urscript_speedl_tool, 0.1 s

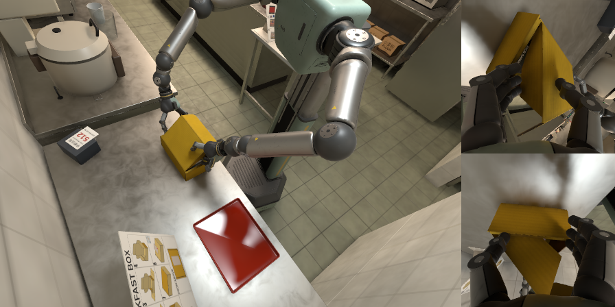R -145 893 766, 27 87 -40, 71 10 70, 97, tips 0 -59 145, 23 56 146, 0 56 146, -23 56 147. L -12 849 581, -54 78 33, -76 -61 20, 57, tips 0 39 145, 23 -36 146, 0 -36 147, -23 -37 147. Base. Camera 1780, 12 81 57, 99 -15 0

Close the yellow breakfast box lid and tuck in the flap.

speedl(in_tool([0.000, 0.000, 0.000, 0.00, 0.00, 0.00]), a=5) # right
rq_move(55) # right
set_thumb([0.000, 0.000, 0.000]) # right
set_index([0.000, 0.000, 0.000]) # right
set_middle([0.000, 0.000, 0.000]) # right
set_ring([0.000, 0.000, 0.000]) # right
speedl(in_tool([-0.001, -0.008, -0.002, -0.02, 0.04, 0.03]), a=5) # left
rq_move(145) # left
set_thumb([0.000, 0.000, 0.000]) # left
set_index([0.000, 0.000, 0.000]) # left
set_middle([0.000, 0.000, 0.000]) # left
set_ring([0.000, 0.000, 0.000]) # left
set_base([0.000, 0.000, 0.00])
